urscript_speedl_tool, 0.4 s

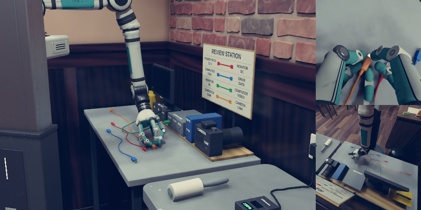R -19 527 1435, 26 78 -57, -97 20 -17, 24, tips 0 -20 145, 19 -6 145, 12 16 145, -10 17 146, -19 -8 145. Base. Camera 550, 0 24 97, 100 1 0

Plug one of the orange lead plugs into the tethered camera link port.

speedl(in_tool([0.011, -0.002, -0.019, 0.00, 0.00, 0.00]), a=5)
rq_move(255)
set_thumb([0.000, 0.026, -0.014])
set_index([-0.033, 0.013, -0.025])
set_middle([-0.021, -0.029, -0.025])
set_ring([0.021, -0.031, -0.027])
set_little([0.034, 0.013, -0.025])
set_base([0.000, 0.000, 0.000])
